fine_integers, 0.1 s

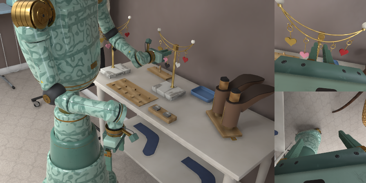R 372 -296 99, 0 0 -100, 0 -100 0, 110. L 387 428 273, 53 85 -3, 85 -53 1, 17. Base. Camera 723 -1097 881, -28 83 -49, 94 33 2
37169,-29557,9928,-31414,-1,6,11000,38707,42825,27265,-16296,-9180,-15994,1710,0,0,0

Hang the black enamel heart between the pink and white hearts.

37163,-29558,9930,-31411,0,1,11000,39003,43155,27427,-16201,-9068,-16028,29,1,16,2
